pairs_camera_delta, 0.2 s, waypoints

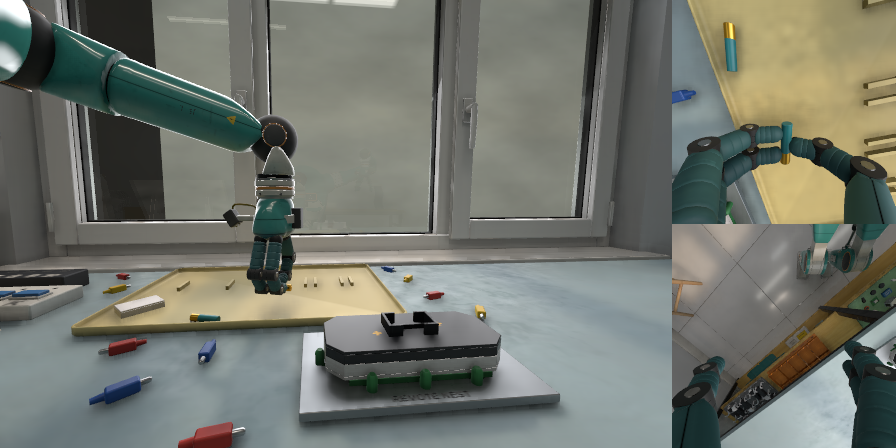R 369 -50 -35, 0 99 10, -83 -6 56, 126, tips 0 -75 146, 12 74 147, -12 74 147. L -93 107 427, 0 100 9, 17 -9 98, 6, tips 0 13 129, 12 -9 130, -12 -9 130. Base. Head 34 6. Camera 183, 0 -100 -10

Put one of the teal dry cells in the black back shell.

R: position x=+0 y=+0 z=+0 | L: position x=+40 y=-47 z=-35 rotation rx=-3.6 ry=-3.7 rz=+0.1 grip=-6 thumb thumb_x=+0 thumb_y=-2 thumb_z=-1 index index_x=+0 index_y=+2 index_z=-1 middle middle_x=+0 middle_y=+2 middle_z=-1 | base forward=+0 left=+0 turn_left=+0.0
